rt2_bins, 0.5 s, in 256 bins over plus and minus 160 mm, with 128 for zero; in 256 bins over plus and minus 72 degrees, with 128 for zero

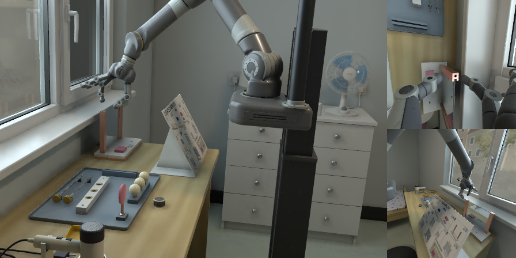R 690 -150 264, 36 18 -91, 93 -4 36, 42, tips 0 -34 176, 30 124 157, 0 31 178, -30 125 157. Base. Camera 86 1724 653, 12 -96 -25, -99 -14 5

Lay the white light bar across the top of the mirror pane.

0 110 215 132 119 114 128 186 128 128 128 128 128 128 128 128 128 128 128 128 128 128 128
